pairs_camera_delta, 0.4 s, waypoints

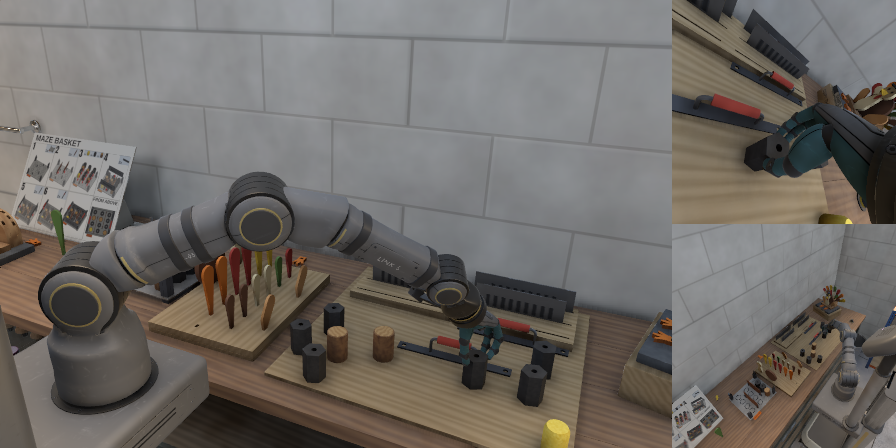R 253 235 988, 0 93 38, 85 -20 49, 35, tips 13 14 104, 18 61 105, 3 61 105. Base. Camera 657, 1 -93 -38

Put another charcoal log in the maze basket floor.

position x=-2 y=+1 z=+1 grip=-16 thumb thumb_x=+1 thumb_y=+13 thumb_z=-2 index index_x=-1 index_y=-8 index_z=-1 middle middle_x=+0 middle_y=-6 middle_z=-1
